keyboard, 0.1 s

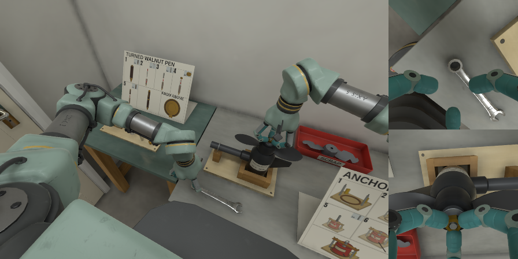R 254 466 363, 0 100 0, -54 0 84, 12, tips 0 -15 132, 13 8 132, -11 7 133. L -10 604 294, 11 99 5, 55 -11 83, 39, tips 0 28 133, 24 -14 132, -24 -14 132. Base. Head 25 48. Camera 689, 0 75 67, 100 0 0

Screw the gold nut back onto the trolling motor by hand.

R> x12
